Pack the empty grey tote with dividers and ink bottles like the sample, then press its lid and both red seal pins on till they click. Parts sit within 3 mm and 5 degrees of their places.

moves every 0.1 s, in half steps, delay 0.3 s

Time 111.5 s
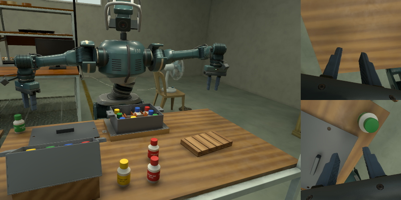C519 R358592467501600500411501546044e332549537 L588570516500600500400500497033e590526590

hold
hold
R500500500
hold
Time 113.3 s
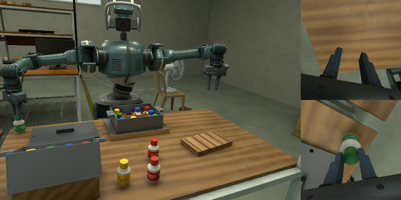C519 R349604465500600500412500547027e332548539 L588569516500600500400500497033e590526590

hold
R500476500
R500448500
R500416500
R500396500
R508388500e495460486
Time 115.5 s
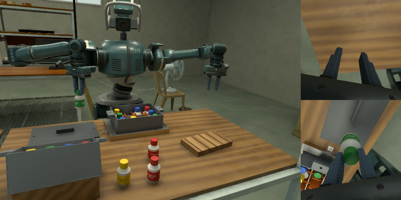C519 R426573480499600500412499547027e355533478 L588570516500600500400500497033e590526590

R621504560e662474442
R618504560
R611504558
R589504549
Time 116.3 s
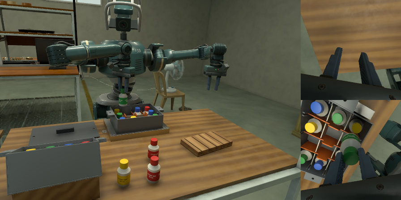C519 R471574503499600500412499547027e413526457 L589570516500600500400500497033e590526590

hold
hold
R497518500
R496540501
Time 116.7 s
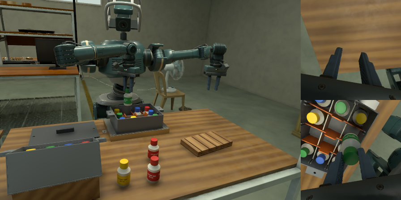C519 R474574504500600500412500547027e415526458 L588569516500600500400500497033e590526590

R496562501
R499574501
R500580500
R500578500
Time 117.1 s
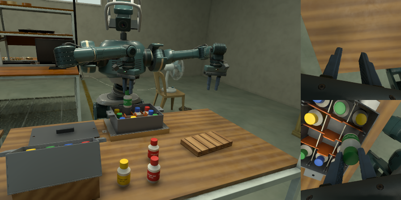C519 R473580504500600500412500547027e415530457 L588569516500600500400500497033e590526590

R500566500e500530500
R500552500
R500532500
R500516500500500500510
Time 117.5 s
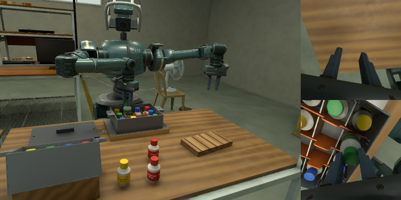C519 R473595504500600500412500547027e415538457 L588569516500600500400500497033e590526590

R500506500500500500506
hold
hold
hold
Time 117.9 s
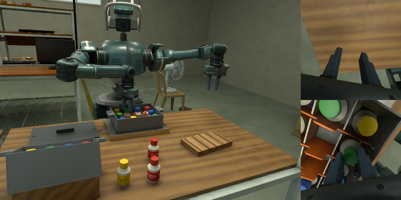C519 R473603504500600500412500547032e415542457 L588569516500600500400500497033e590526590

hold
R500478500
R502456496500502500500
R508438479501508499500
R519436458503516497503
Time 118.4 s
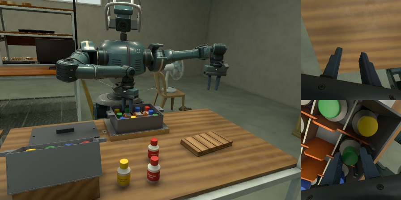C519 R473603504500600500412500547033e415542457 L588569516500600500400500497033e590526590

R534458428504528496500
R545486404506538497505
R549502394507542496500
R549504391505542493500
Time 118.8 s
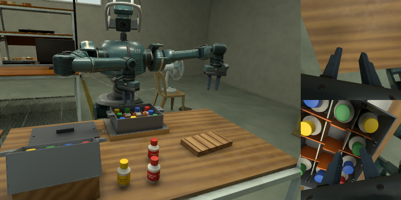C519 R476590498501600501416500554036e413536457 L588569516500600500400500497033e590526590

R551506390505542493500
R551506390505542493504
R552506392503542492500
R552506392502542490500
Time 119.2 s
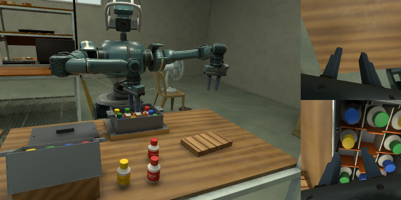C519 R486590476506600505436500577038e409537457 L588569516500600500400500497033e590526590

R552506392500542492500
R551504390502542493504
R551504393500542492500
R548506401500538492500
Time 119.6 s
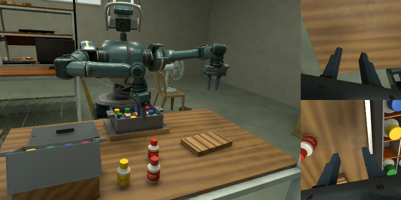C519 R498591450514599505466500594042e416539457 L588569516500600500400500497033e590526590

R537504422499530493500
R526502446499520496500
R515502472497512497500
hold
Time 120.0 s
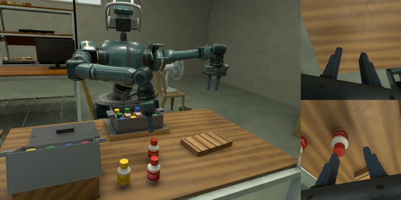C519 R507592431519598503490499600046e425540458 L588569516500600500400500497033e590526590

R501500499
hold
R501504501
R504520502
